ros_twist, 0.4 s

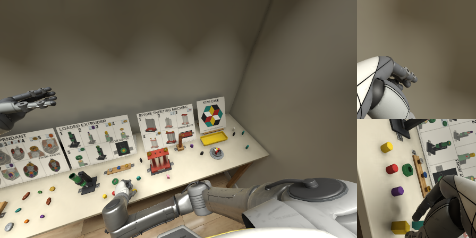R 431 155 55, 24 -41 -88, 87 50 1, 9, tips 16 33 134, 16 69 135, 7 47 80, -11 44 71. L 598 290 586, 44 -90 -1, -89 -44 12, 104, tips 9 10 133, 25 -112 135, 7 -113 135, -11 -113 131. Base. Camera 134 -21 800, 71 -23 -67, -30 -95 0

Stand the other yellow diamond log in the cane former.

right_twist: {linear: {x: 0.001, y: 0.000, z: -0.035}, angular: {x: 0.01, y: 0.02, z: 0.00}}
right_gripper: {position: 0.009}
right_thumb: {thumb_x: 0.000, thumb_y: 0.000, thumb_z: 0.000}
right_index: {index_x: 0.000, index_y: 0.000, index_z: 0.000}
right_middle: {middle_x: 0.000, middle_y: 0.000, middle_z: 0.000}
right_ring: {ring_x: 0.000, ring_y: 0.000, ring_z: 0.000}
left_twist: {linear: {x: 0.000, y: 0.000, z: 0.000}, angular: {x: 0.00, y: 0.00, z: 0.00}}
left_gripper: {position: 0.104}
left_thumb: {thumb_x: 0.000, thumb_y: 0.000, thumb_z: 0.000}
left_index: {index_x: 0.000, index_y: 0.000, index_z: 0.000}
left_middle: {middle_x: 0.000, middle_y: 0.000, middle_z: 0.000}
left_ring: {ring_x: 0.000, ring_y: 0.000, ring_z: 0.000}
cmd_vel: {linear: {x: 0.000, y: 0.000}, angular: {z: 0.000}}
